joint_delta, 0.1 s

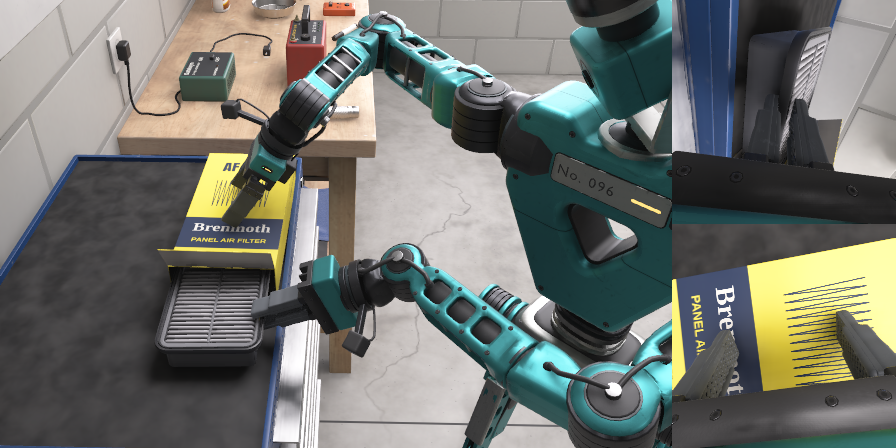R joints 86 110 -84 134 -119 79 72, 322 -496 78, 39 -39 -83, -71 -71 0, 94. L joints 71 -10 -93 87 10 -55 -15, 441 -279 52, 64 -66 -39, 28 -27 92, 13. Torso joints 229. Camera 823 258 698, -55 -57 -60, -72 69 0

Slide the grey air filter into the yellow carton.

R498499496498503497499500 L493455497479499476502487
